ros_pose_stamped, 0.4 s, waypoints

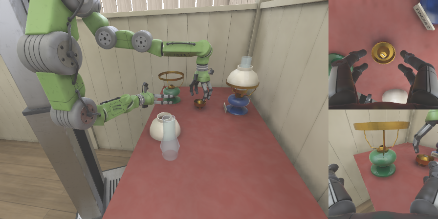R 390 108 882, 82 54 -17, 55 -84 0, 126, tips 18 -99 129, 18 100 130, -18 100 130, -18 -100 130. L 607 17 879, 0 0 -100, 29 -96 0, 76, tips 18 46 147, 18 -46 146, -18 -46 146, -18 46 146. Base. Camera 195 -754 1277, 21 85 -49, 96 -27 -5
right_pose: {position: {x: 0.3903, y: 0.1075, z: 0.8819}, orientation: {x: -0.734, y: -0.218, z: -0.616, w: 0.184}}
right_gripper: {position: 0.1261}
right_thumb: {thumb_x: 0.0184, thumb_y: -0.0989, thumb_z: 0.1289}
right_index: {index_x: 0.0184, index_y: 0.0997, index_z: 0.1303}
right_middle: {middle_x: -0.0184, middle_y: 0.1000, middle_z: 0.1304}
right_ring: {ring_x: -0.0184, ring_y: -0.1000, ring_z: 0.1302}
left_pose: {position: {x: 0.6072, y: 0.0168, z: 0.8794}, orientation: {x: -0.990, y: -0.144, z: 0.001, w: 0.000}}
left_gripper: {position: 0.0757}
left_thumb: {thumb_x: 0.0184, thumb_y: 0.0460, thumb_z: 0.1469}
left_index: {index_x: 0.0184, index_y: -0.0457, index_z: 0.1464}
left_middle: {middle_x: -0.0184, middle_y: -0.0457, middle_z: 0.1464}
left_ring: {ring_x: -0.0184, ring_y: 0.0457, ring_z: 0.1464}
base: {forward: 0.0000, left: 0.0000, turn_left: 0.000}

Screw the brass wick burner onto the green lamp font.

right_pose: {position: {x: 0.3977, y: 0.1140, z: 0.8798}, orientation: {x: -0.734, y: -0.219, z: -0.616, w: 0.184}}
right_thumb: {thumb_x: 0.0184, thumb_y: -0.0954, thumb_z: 0.1314}
right_index: {index_x: 0.0184, index_y: 0.0952, index_z: 0.1328}
right_middle: {middle_x: -0.0184, middle_y: 0.0966, middle_z: 0.1318}
right_ring: {ring_x: -0.0184, ring_y: -0.0955, ring_z: 0.1327}
left_pose: {position: {x: 0.6074, y: 0.0172, z: 0.8705}, orientation: {x: -0.990, y: -0.145, z: 0.000, w: 0.000}}
left_gripper: {position: 0.0759}
left_index: {index_x: 0.0184, index_y: -0.0460, index_z: 0.1464}
left_middle: {middle_x: -0.0184, middle_y: -0.0460, middle_z: 0.1464}
left_ring: {ring_x: -0.0184, ring_y: 0.0460, ring_z: 0.1464}
base: {forward: -0.0001, left: 0.0000, turn_left: 0.000}
